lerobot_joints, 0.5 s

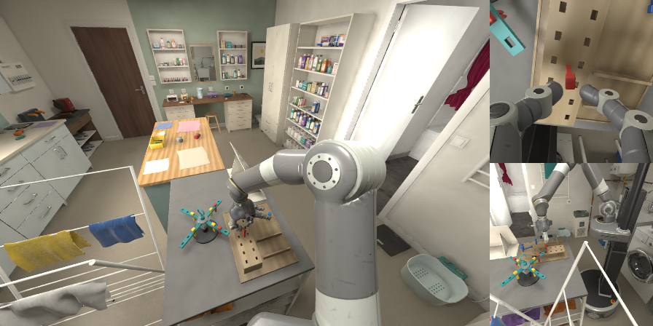R joints -4 29 34 113 -43 53 95, 489 241 1030, 4 -6 -100, 58 -81 8, 19, tips 0 -22 176, 30 124 157, 0 20 178, -30 124 157. Torso joints 852. Base. Camera 27 169 1738, 80 12 -58, 14 -99 0
{"j1.pos": -3.8, "j2.pos": 28.8, "j3.pos": 33.6, "j4.pos": 113.2, "j5.pos": -42.5, "j6.pos": 53.4, "j7.pos": 94.8, "grip.pos": 13, "thumb_x.pos": 0.0, "thumb_y.pos": -22.3, "thumb_z.pos": 176.2, "index_x.pos": 30.3, "index_y.pos": 124.2, "index_z.pos": 157.5, "middle_x.pos": 0.0, "middle_y.pos": 20.2, "middle_z.pos": 178.1, "ring_x.pos": -30.3, "ring_y.pos": 124.5, "ring_z.pos": 157.2, "t1.pos": 852.4, "forward.pos": 0.0, "left.pos": 0.0, "turn_left.pos": 0.0}

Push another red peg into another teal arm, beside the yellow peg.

{"j1.pos": -4.5, "j2.pos": 30.1, "j3.pos": 32.7, "j4.pos": 113.6, "j5.pos": -43.1, "j6.pos": 51.6, "j7.pos": 96.3, "grip.pos": 13, "thumb_x.pos": 0.0, "thumb_y.pos": -22.2, "thumb_z.pos": 176.5, "index_x.pos": 30.3, "index_y.pos": 125.0, "index_z.pos": 156.5, "middle_x.pos": 0.0, "middle_y.pos": 20.6, "middle_z.pos": 178.3, "ring_x.pos": -30.3, "ring_y.pos": 125.0, "ring_z.pos": 157.2, "t1.pos": 852.4, "forward.pos": 0.0, "left.pos": 0.0, "turn_left.pos": 0.0}
